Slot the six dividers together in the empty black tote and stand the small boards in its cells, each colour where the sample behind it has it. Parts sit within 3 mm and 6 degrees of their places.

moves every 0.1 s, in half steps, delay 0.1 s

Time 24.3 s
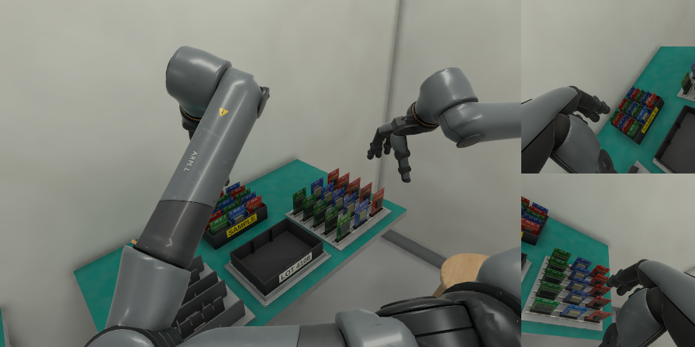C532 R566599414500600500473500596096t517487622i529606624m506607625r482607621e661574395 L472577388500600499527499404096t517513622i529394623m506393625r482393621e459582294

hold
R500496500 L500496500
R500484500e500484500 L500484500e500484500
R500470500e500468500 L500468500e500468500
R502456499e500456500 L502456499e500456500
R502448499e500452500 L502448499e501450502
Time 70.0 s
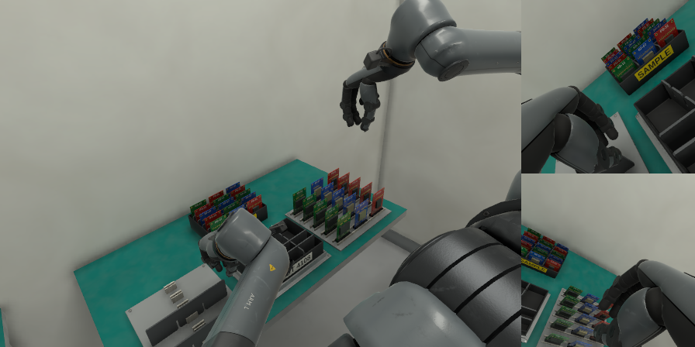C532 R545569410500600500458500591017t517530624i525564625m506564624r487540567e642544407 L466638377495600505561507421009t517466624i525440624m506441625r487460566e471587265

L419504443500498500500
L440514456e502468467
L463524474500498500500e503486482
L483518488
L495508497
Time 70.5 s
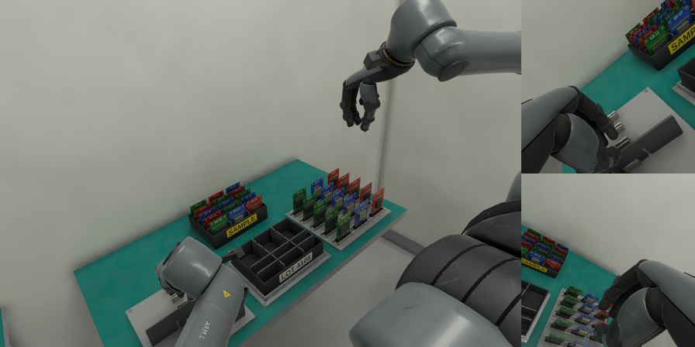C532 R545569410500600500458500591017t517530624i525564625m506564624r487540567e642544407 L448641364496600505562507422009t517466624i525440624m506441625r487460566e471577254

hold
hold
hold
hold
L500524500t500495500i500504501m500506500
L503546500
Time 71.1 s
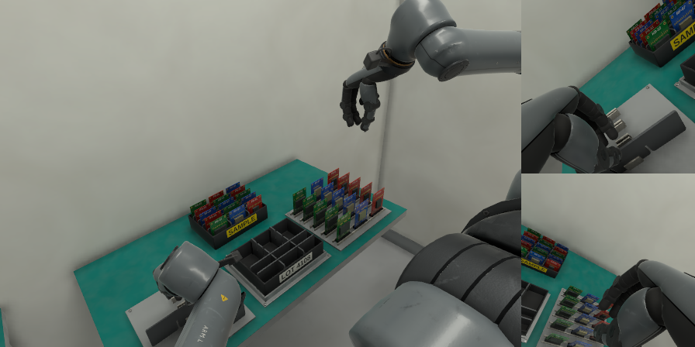C532 R545569410500600500458500591017t517530624i525564625m506564624r487540567e642544407 L447642364496600505562507422009t517466624i525440624m506441625r487460566e471577253

L502538499t500495500i500505500m500506500
L500514500t500497500i499506499m500502499
Lt501487495i499507497m500507496r500500499
Lt503474488i499512494m500512492r500500497
Lt505465481i499517492m500517490
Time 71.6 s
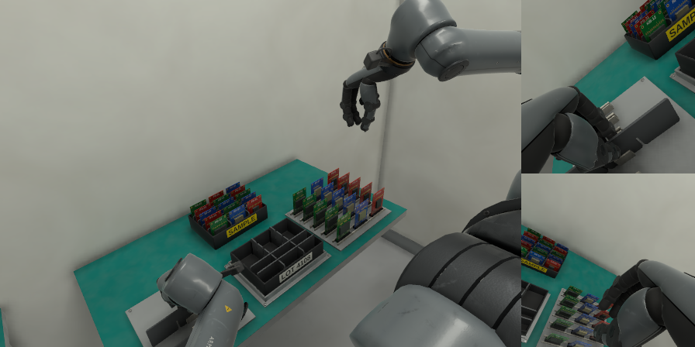C532 R545569410500600500458500591017t517530624i525564625m506564624r487540567e642544407 L447649364496600505562507422000t517462624i524446625m506446625r487460566e473582254

L500496500t505467482r500500497
L500474500t505468483r500500497
L500448500
L500420500r500500497
L507406505e481438495
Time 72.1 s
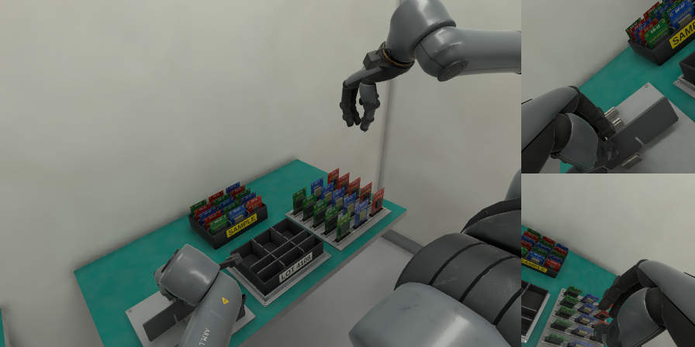C532 R545569411500600500458500591017t517530624i525564625m506564624r487540567e642544407 L447642364496600505563507422000t516460623i524446625m506447624r487460561e472579253

L534428529r500499497e482470515
L562464553501502502500e486518543
L576486570
L580496574i499518491r500499498
R501500502 L584500573501502502500
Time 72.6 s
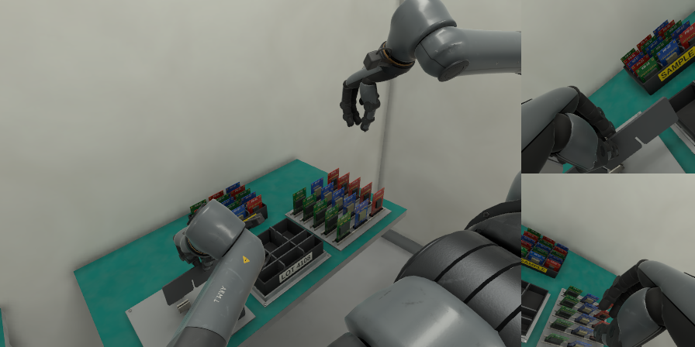C532 R545569410500600500458500591017t517530624i525564625m506564624r487540567e642544407 L458629373495600506562508422000t516460623i524446625m506447624r487459558e468577260

R502500499 L584500570
L581500570501502502500
L580500571
L583500572503502500500e523538590
L580502569e526530588
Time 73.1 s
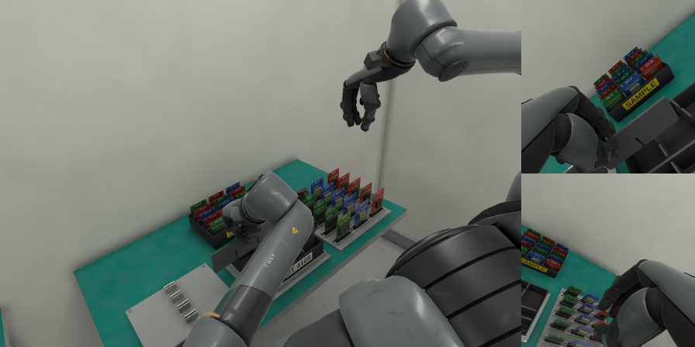C532 R545569410500600500458500591017t517530624i525564625m506564624r487540567e642544407 L482629395494600507561509421000t516460623i524446624m506447624r486458556e470592284

L564508556501502502500e526524572
L547512541e522518552
L525510521
L508504506
hold
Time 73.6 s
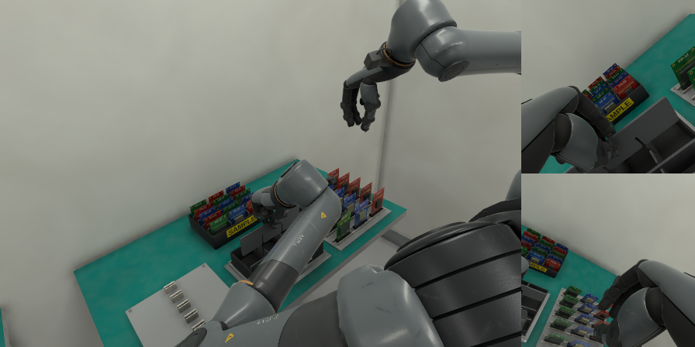C532 R545569411500600500458500591017t517530624i525564625m506564624r487540567e642544407 L495631406493599507560510420000t516460623i524446624m506447624r486458556e476598300

hold
hold
hold
L500510500498500504500
L501520502495500507500
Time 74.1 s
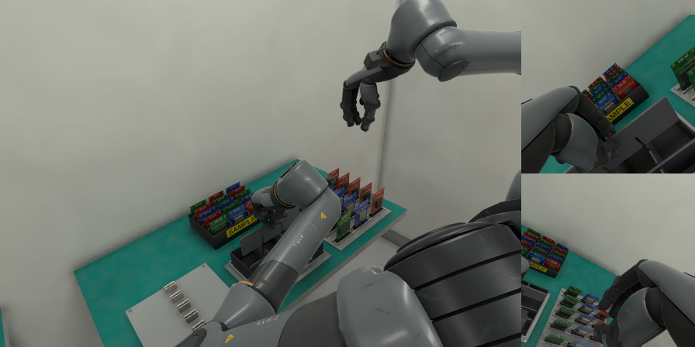C532 R545569410500600500458500591017t517530624i525564625m506564624r487540567e642544407 L495631406493599508560511420000t516460623i524446624m506447624r486458556e476598300

L501524502t506468483r500499500
L500522500
L502520499
L500516500
L501510502
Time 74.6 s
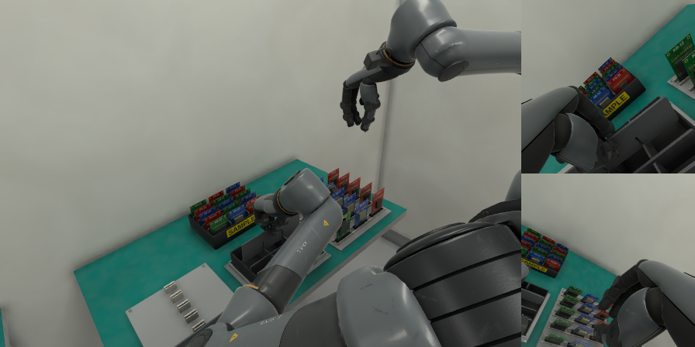C532 R545569410500600500458500591017t517530624i525564625m506564624r487540567e642544407 L496637406490599506559510420000t516460623i524446624m506447624r486457556e478600301

hold
L500504500503500495500
L497508497506500492500
L497514497
L499518498
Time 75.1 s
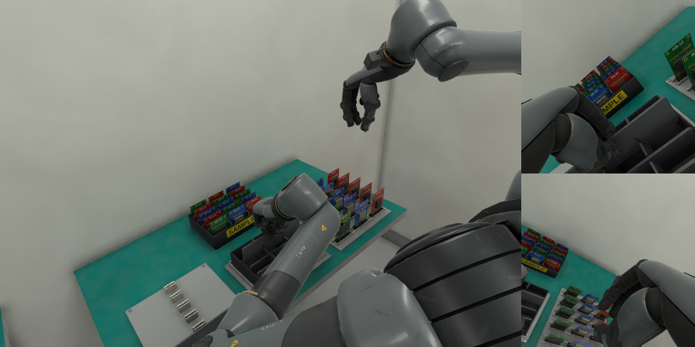C532 R545569410500600500458500591017t517530624i525564625m506564624r487540567e642544407 L495639406494599508560510420000t516460623i524446624m506447624r486457556e478600299

L500524500499500498500
L500530500497500497500
L500530500496500495500
L500526500493500495500
L498520501492500494500e498494510
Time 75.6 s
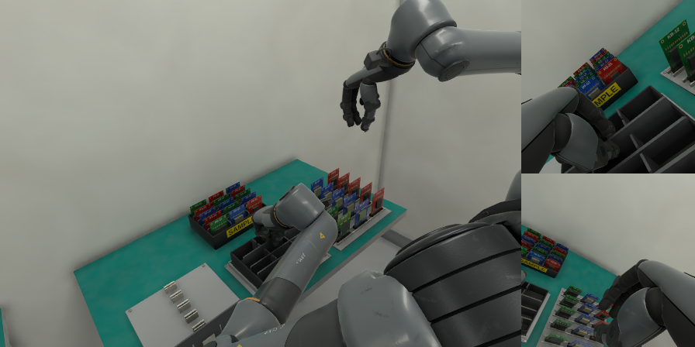C532 R545569410500600500458500591017t517530624i525564625m506564624r487540567e642544407 L495646406496600506560507420000t516460623i524446624m506447624r486457556e479602298

L498510501492500494500e495492509
L498504501
hold
hold
L498500501495500497500t505475488i499513494m500512493
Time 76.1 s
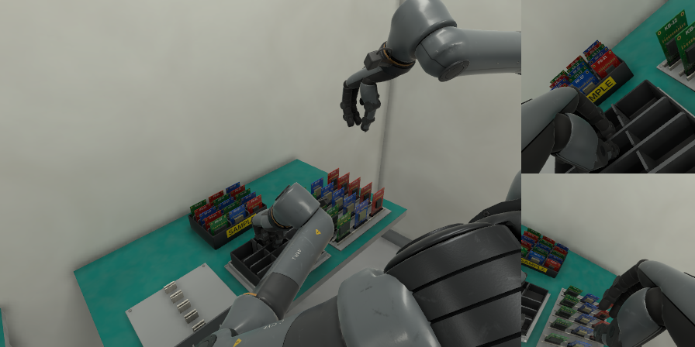C532 R545569410500600500458500591017t517530624i525564625m506564624r487540567e642544407 L495648406499600502560502420000t516460623i524447624m506447624r486457556e479601300

L498500501489500493500t502491497i500505498m500504498
L498500501492500494500t500501500i500499500m500499500
Lt500501500i500499500
L500498500t500501500i500498500m500498500
L498494501t500501500i500498500m500498500
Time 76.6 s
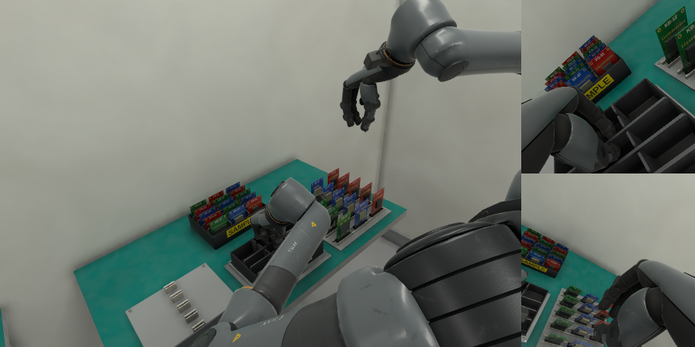C532 R545569410500600500458500591017t517530624i525564625m506564624r487540567e642544407 L495648406503600497560495420001t517463623i524445624m506446624r486457556e479601302

L500480500504500505500t500503500i500496500m500496500
L500464497508500506500t500503499i500497500m500497500
L493458482511500507500t500502499i500499500
L481462464512500508500t500501500i500499500m500499500r500502504
L462476438m500499500r500503506
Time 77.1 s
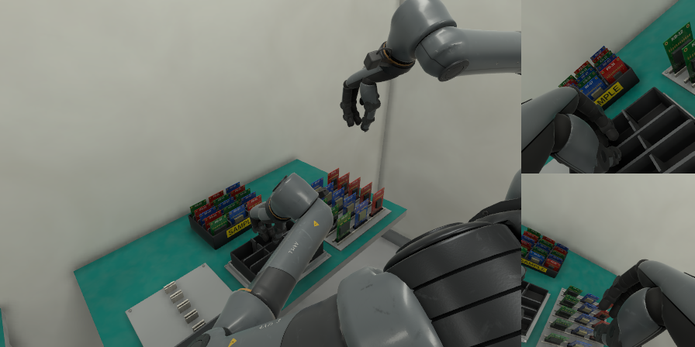C532 R545569411500600500458500591017t517530624i525564625m506564624r487540567e642544407 L494641404499600503560503420008t517465623i525441624m506442624r486457556e477600299

L448490418503498503500r500502507e470470411
L440498409r500501506e471458399
L440500409r500500504e478450399
L442500408500498500500e484442399
L442500408r500500501
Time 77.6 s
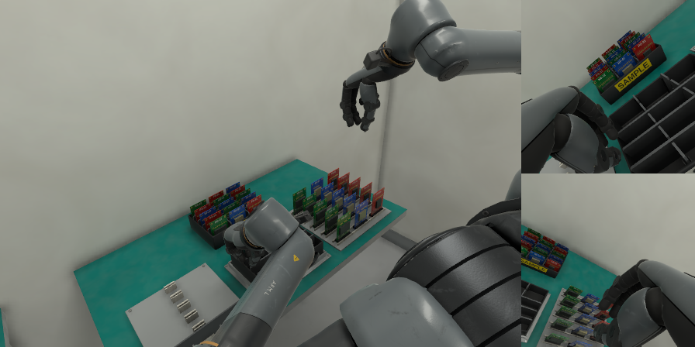C532 R545569410500600500458500591017t517530624i525564625m506564624r487540567e642544407 L479638382496600506561507421009t517466623i525441624m506441624r487460566e471591275

L440500409r500500501
L442500411498498501500
L442502411
L446506415500498500500
L458516431e516440450
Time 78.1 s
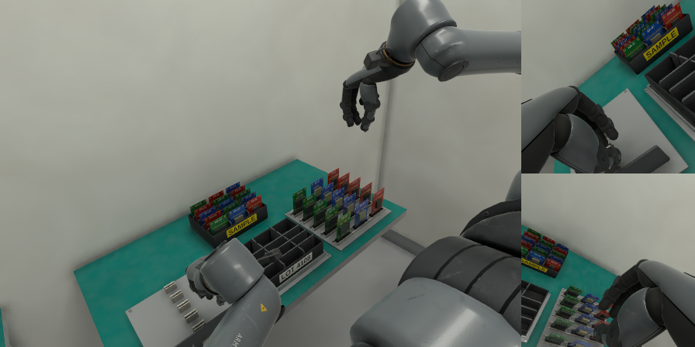C532 R545569410500600500458500591017t517530624i525564625m506564624r487540567e642544407 L464638358496600506562507422009t517466623i525441624m506441624r487460567e470570251

L473524455
L486520480
hold
L499502498
hold
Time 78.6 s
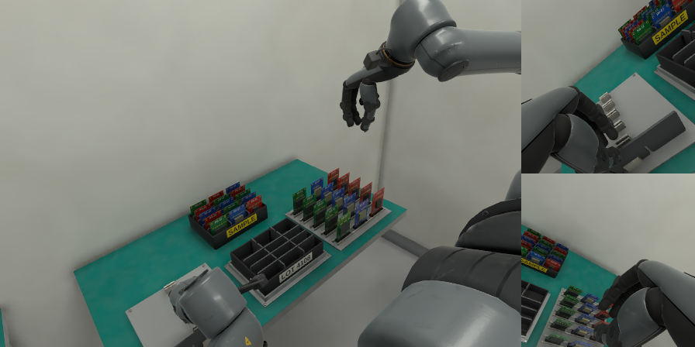C532 R545569410500600500458500591017t517530624i525564625m506564624r487540567e642544407 L459642350496600506562507422009t517466623i525441624m506441624r487460567e473563244

hold
L502522499t500498500i500502500m500502500
L502542499t500496500i500504500m500505500
L500534500i500504500
L500514500t500496500i500505500m500505500
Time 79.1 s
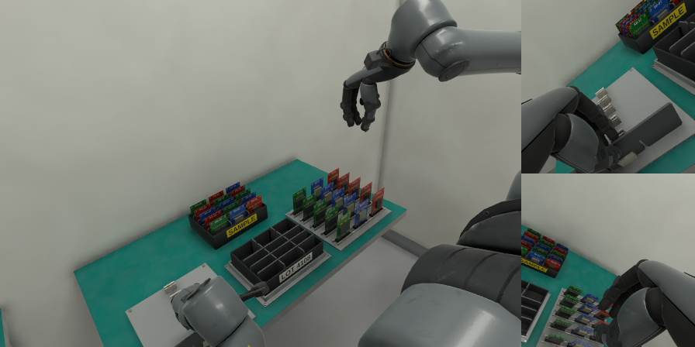C532 R545569410500600500458500591017t517530624i525564625m506564624r487540567e642544407 L459648350496600505563507422004t517464623i524443625m506444625r487460567e474567244

Lt500496500i500505500m500504500
Lt501495499i500502499m500503499
Lt503482492i499507496m500508495r500500498
L500498500t505470485i499513493m500513491r500500497
L500474500t505468482i499516492m500515490
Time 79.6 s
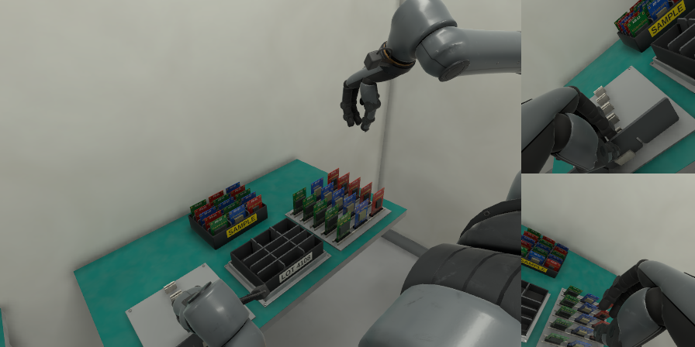C532 R545569410500600500458500591017t517530624i525564625m506564624r487540567e642544407 L459648349496600505562507422000t517461623i524446624m506447624r487460566e474569244

L500442500t505469484i499516493m500516491r500500497e490446500
L503414503500500503500r500500497e490426498
L509402511i499517492e490422503
L521434532500500500500r500500497e478434533
L526474551
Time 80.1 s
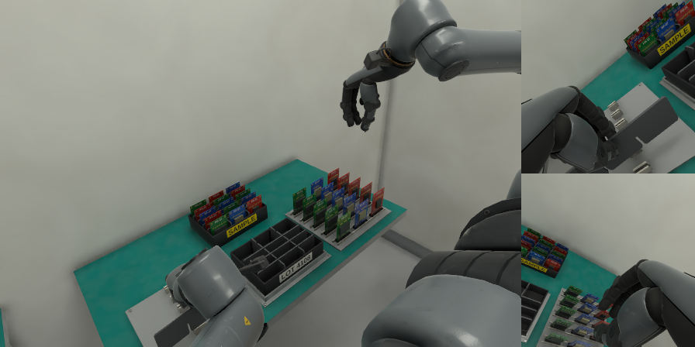C532 R545569410500600500458500591017t517530624i525564625m506564624r487540567e642544407 L460630351495600506562508422000t517459622i524446624m506447624r487460561e472555243

Re500502500 L526492559e471518553
L530496568501500502500r500499498e482586544
L543498581e486620558
L552498594503502500500
L556498602503504500500r500499498
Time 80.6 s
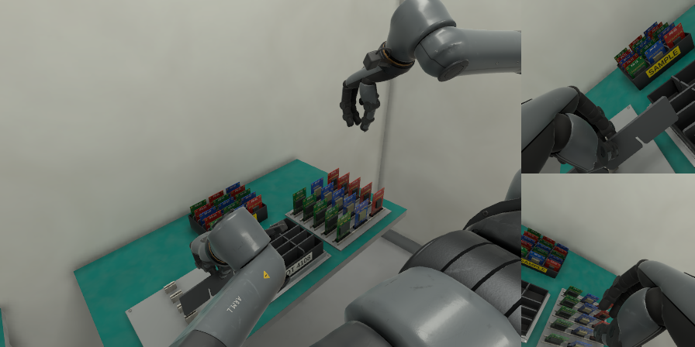C532 R545569410500600500458500591017t517530624i525564625m506564624r487540567e642544407 L468629367495600506563508422000t517459622i524446624m506447624r487459558e466565258

L557498606
L554498606501502502500
L555498605501502502500
L554496600
L548502590503502500500e525526596
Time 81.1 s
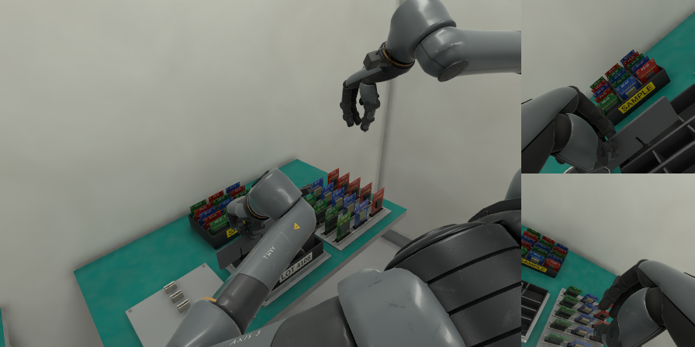C532 R545569411501600500458500591017t517530624i525564625m506564624r487540567e642544407 L484629398494600507560509421000t517459622i524446624m506447624r486458556e468588287

L539510572e523516572
L524512545
L510506518503500500500
hold
hold
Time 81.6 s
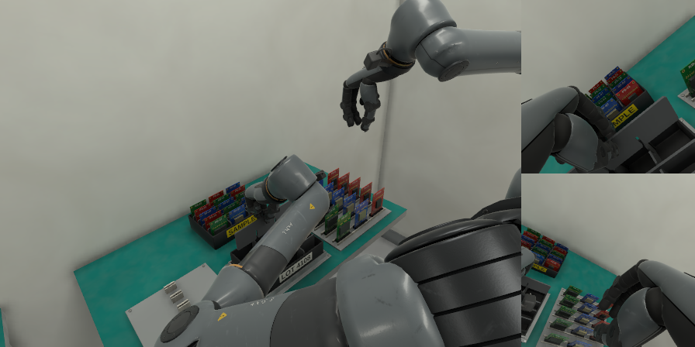C532 R545570411500600500458500591017t517530624i525564625m506564624r487540567e642544407 L491630411494599508560510420000t517459622i524446624m506447624r486458556e473593304

hold
hold
L500510503498504504500
L500518503495506507500
L500522500495504507500
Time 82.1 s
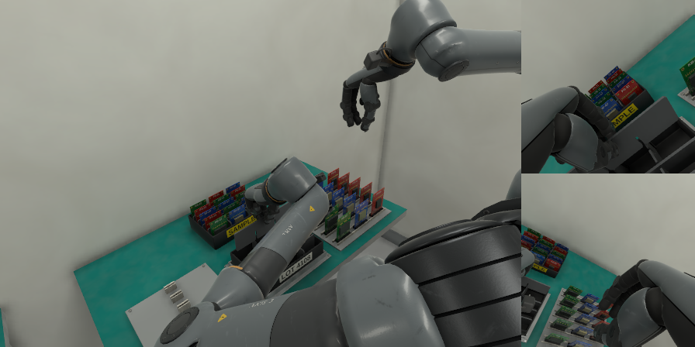C532 R545569410500600500458500591017t517530624i525564625m506564624r487540567e642544407 L491632411492599507558511419000t517459622i524446624m506447624r486458556e473593304

L502522499
L502522499
L500516500
L501508502
L501504502502500499500
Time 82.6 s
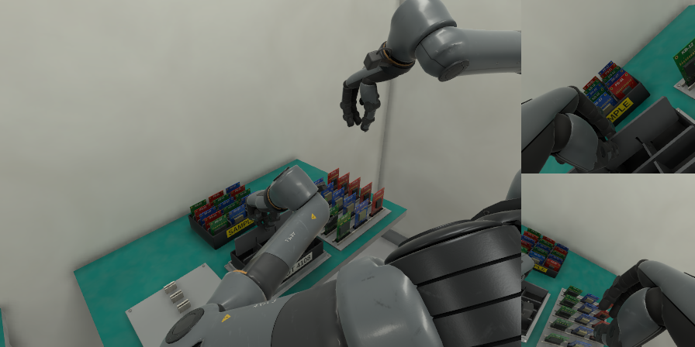C532 R545569410500600500458500591017t517530624i525564625m506564624r487540567e642544407 L491637411490599506557511418000t517460622i524446624m506447624r486458556e474594304

L500506500503500495500
L497510497506500492500
L497514497
L499518498
L499524498
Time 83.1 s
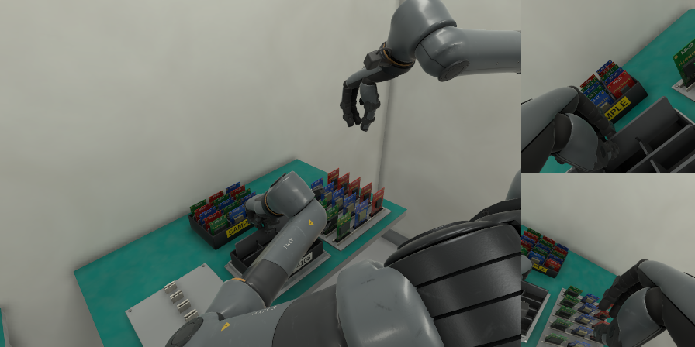C532 R545569410500600500458500591017t517530624i525564625m506564624r487540567e642544407 L491640411494599509557511419000t517460622i524446624m506447624r486458556e475595302

L500528500
L500530500
L500528500e502504499
L500520500
L500510500
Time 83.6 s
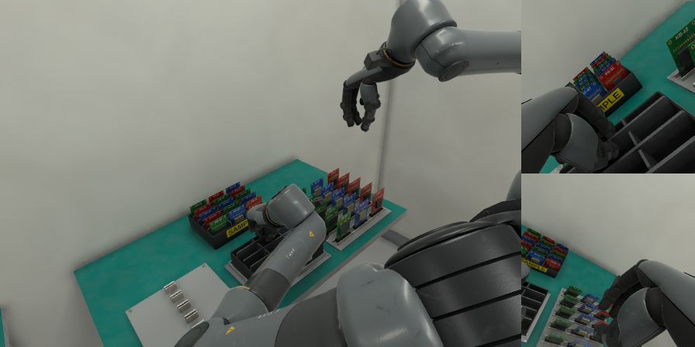C532 R545569410500600500458500591017t517530624i525564625m506564624r487540567e642544407 L491647411494599509557511419000t517460622i524446624m506447624r486458556e476597302

L500504500
hold
hold
R490516513500498500500 Lt502484494i499509497m500508496
R480536529501496502500 Lt500501500i500501500m500501500
R470556545501492502500 Li500499500m500499500
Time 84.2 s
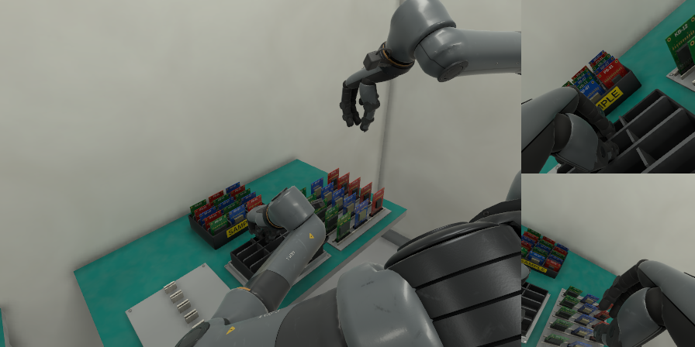C532 R545570411500600500458500591017t517530624i525564625m506564624r487540567e642545407 L491648411494599509557511419000t517460623i524446624m506447624r486458556e476598302

R462570557501490502500 Lt500501500i500498500m500498500
R459578563503490503500 L498498501t500501499i500498499m500498499
R457578564503490503500 L498494501t500502500i500497500m500497500
R457578564504490502500 L500482500i500498500m500498500
R457578564505490503500e476530499 L499466498t500501500i500499500
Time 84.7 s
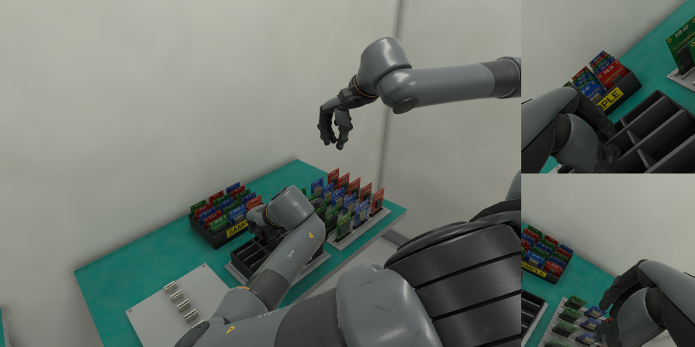C532 R535589426499600501450499587017t517530624i525564625m506564624r487540567e638554408 L491647411494599509557511419004t516463623i524443624m506444624r486458556e476597302

R457578564504488505500 L494448489m500498500r500501503
R460580564503488503500 L485440476t500501500i500499500r500501505
R460582562503490503500 L468448446499498498500t500501501r500500506
R460582559504490505500 L451458421t500501501r500501506e463460421
R462586552505492503500 L442468408499498498500r500501505e463448406
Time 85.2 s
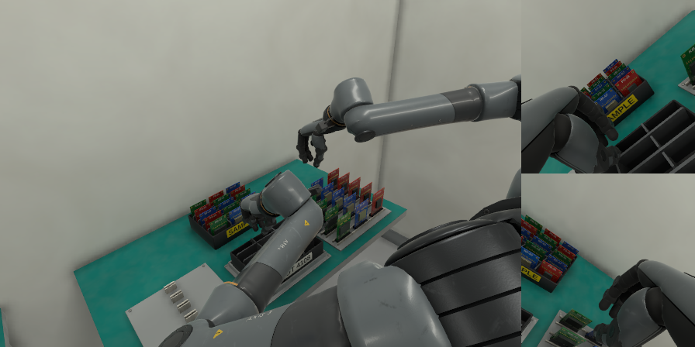C532 R524610444498600503442496581017t517530624i525564625m506564624r487540567e629563407 L487635406494599509558511419007t516465623i525441624m506441624r487459561e471593296

R469590544504494502500 L441472403499496498500t500501500m500499500r500501504e470438401
R480580529503496503500 L442472405
R491564515 L444472407497498500500i500499500
R499536506 L444472407497498500500
R503512500 L446474410497498500500
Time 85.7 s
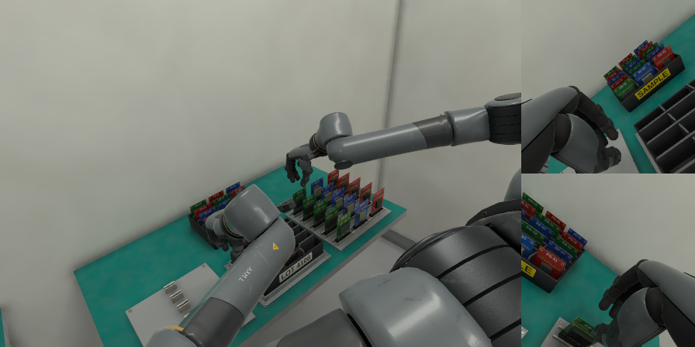C532 R517632454496600505438494578017t517530624i525564625m506564624r487540567e620573404 L471627380495600508560510421009t516466623i525441624m506440624r487460567e464575269

L458480431
L473488455e510406474
L479492468497498500500e508412491
L481492471e511432485
L483492470e515478472
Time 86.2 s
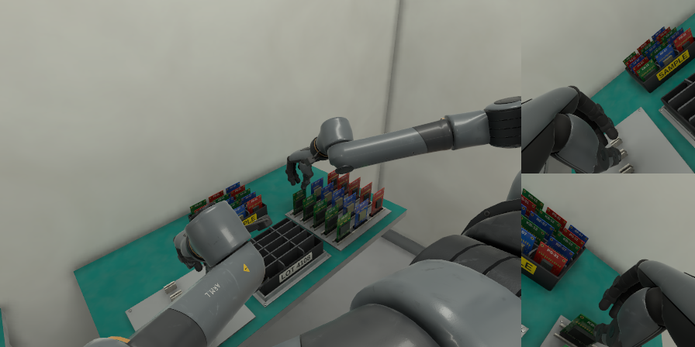C532 R517633454496600506438493578017t517530624i525564625m506564624r487540567e620574403 L461622364495600507561508421010t516466623i525440624m506440624r487460567e466547256

R499498498 L477490457
L461482434499498498500
L452480426
R499498498 L463484442498498501500
L480490470498498501500
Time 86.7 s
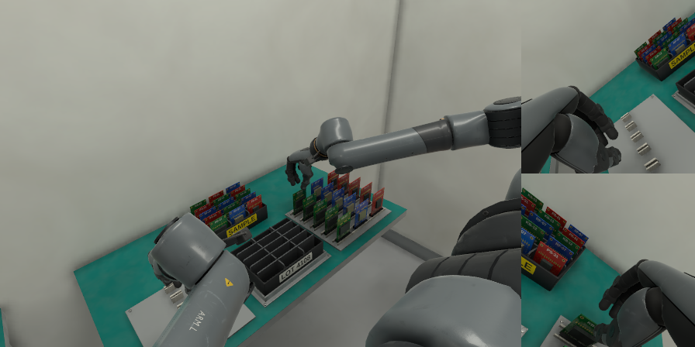C532 R517634454496600505438493578017t517530624i525564625m506564624r487540567e620574403 L454619352496600506562507422010t516466623i525440624m506440624r487460567e475552239

L491496489
hold
L500500500
R502500499 L503500500
hold
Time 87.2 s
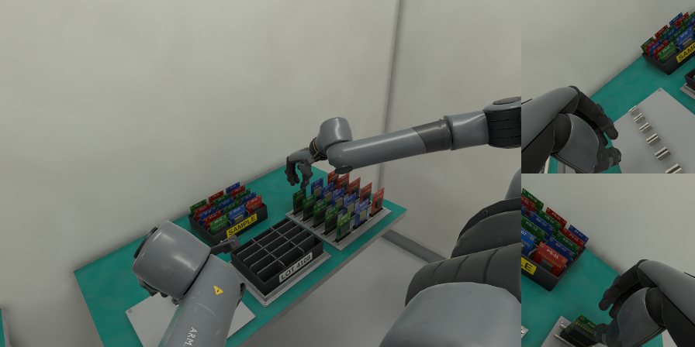C532 R517634454496600505438493578017t517530624i525564625m506564624r487540567e619574403 L450617346496600506562507422010t516466623i525440624m506440624r487460567e478554235

L500500500
R501500502
hold
hold
R502520499500498500500t500502500i500498500m500499500
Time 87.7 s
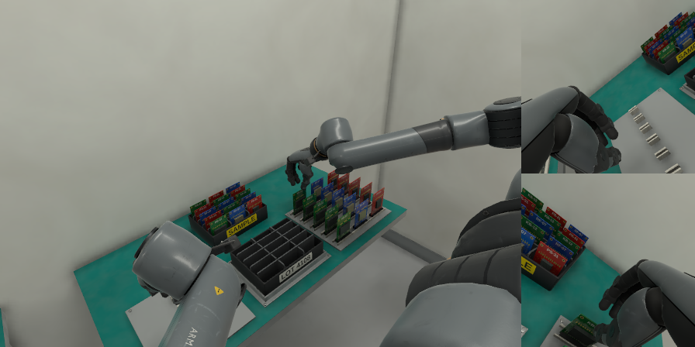C532 R517634454496600506438493578017t517530624i525564625m506564624r487540567e620574403 L450617346496600506562507422010t516466623i525440624m506440624r487460567e478554235

R502540499t500505500i500495500m500495500e493512495
R500542500
R498526501t500505500i499495500m500495500
R499514498t500504500i499495500m500495500
Rt500504500i499495500m500495500
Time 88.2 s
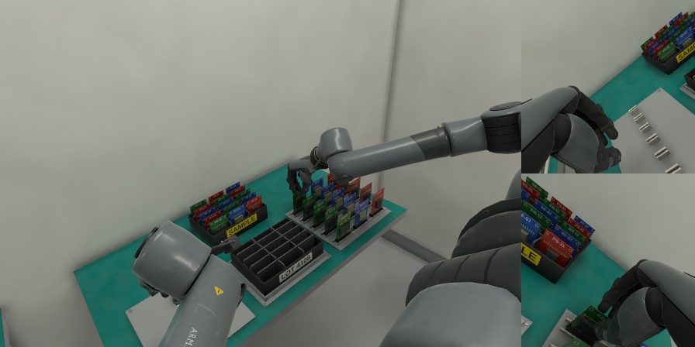C532 R517640454496600505437493577009t517534624i525560625m506559625r487540567e618576402 L450617346496600506562507422010t516466623i525440624m506440624r487460567e478554235

Rt500504500i499494500m500495500
Rt500504500m500495500
Rt500501499i500498499m500499499
R501496502t501508497i500496498m500497498r500500499
R503476500t502515494i499493497m500495496r500500497
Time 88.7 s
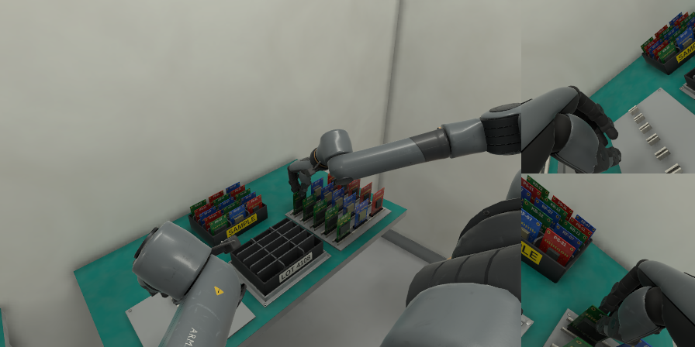C532 R517641454496600505437493577000t517538624i524553625m506553625r487540567e618577402 L450617346496600506562507422010t516466623i525440624m506440624r487460567e478554235

R500450500t502518493i499491496m500493496
R500424500m500493496r500500497
R499410496r500500497e513456515
R495408481r500500497e510454515
R489426462m500493497r500500497
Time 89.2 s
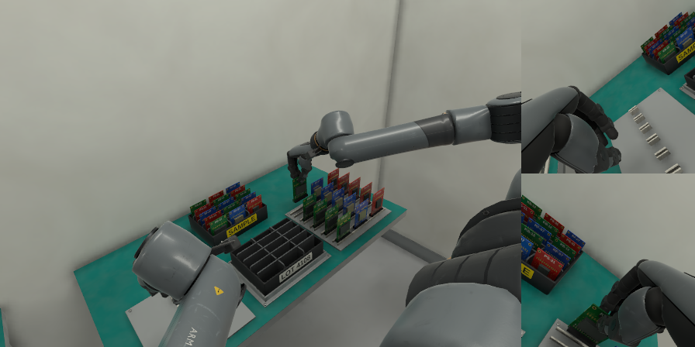C532 R517627454495600506437493578000t517540623i524553624m506553624r487540563e621570405 L450617346496600506562507422010t516466623i525440624m506440624r487460567e478554235

R478458435
R470484413r500500497
R465500402
R467502400
R467500400r500501499e468506493
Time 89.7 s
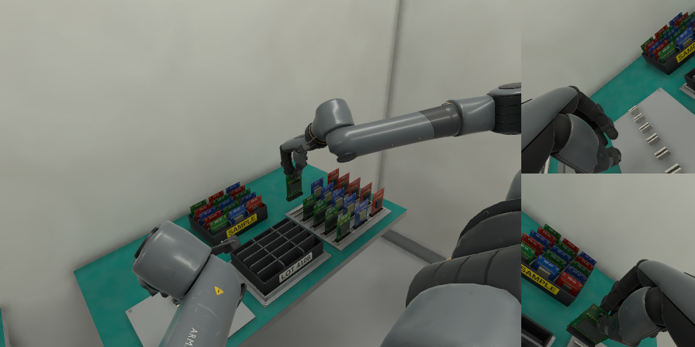C532 R512616438495600506437493578000t517540623i524553624m506553624r487540559e619567405 L450617346496600505562507422010t516466623i525440624m506440624r487460567e478554235

R468500402e465500492
R467500400
R467500403r500501499
R465500402
R467500403
